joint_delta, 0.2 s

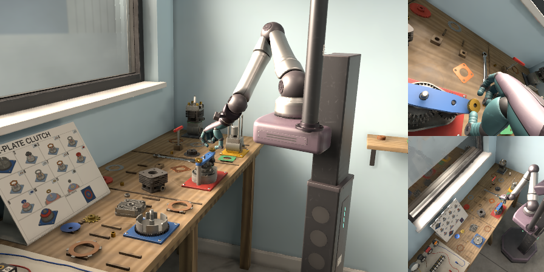R joints 47 59 48 138 32 -51 -57, 410 13 113, 0 0 -100, 100 -6 0, 20, tips 17 22 106, 17 72 107, 6 44 74, -10 40 66, -21 39 59. Torso joints 814. Base. Camera -512 1399 618, 55 -79 -26, -82 -57 1

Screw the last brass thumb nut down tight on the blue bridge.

R592467466440279844323501t500500500i500501500m500500500r500500499l500500500 B500500500
